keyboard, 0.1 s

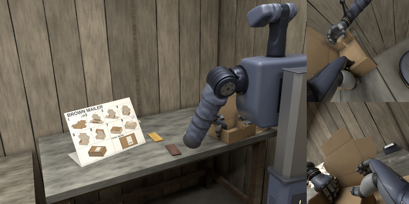R 548 634 1585, -93 23 -27, -34 -36 87, 48, tips 15 15 124, 21 78 125, 4 79 125, -13 79 122, -28 80 109. L 375 699 1471, -6 100 -3, -86 -6 -50, 7, tips 16 -42 123, 21 -63 124, 4 -63 124, -12 -61 120, -27 -64 109. Base. Camera 1522, -1 30 96, 100 4 0

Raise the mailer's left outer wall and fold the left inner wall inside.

L> r1 w1 x7 thumb 0 3 1
